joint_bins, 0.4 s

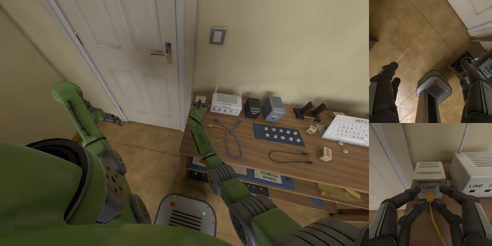R joints -30 21 16 58 -25 -52 148, 732 59 56, 87 1 -48, 1 -100 0, 36, tips 18 -26 147, 18 26 146, -18 8 148, -18 -10 148. L joints 49 -16 96 40 72 -157 155, 367 509 163, 7 0 -100, 70 -71 5, 126, tips 18 74 147, 18 -74 147, -18 -74 147, -18 74 147. Torso joints 589. Base. Camera 105 19 707, 58 14 -80, 23 -97 0

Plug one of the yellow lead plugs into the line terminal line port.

128 128 128 128 128 128 128 73 128 128 128 128 128 128 128 173 158 128 82 158 128 128 128 128 128 128 128 255 128 128 128 128 128 128 128 128 128 128 128 128 128 128 128 128
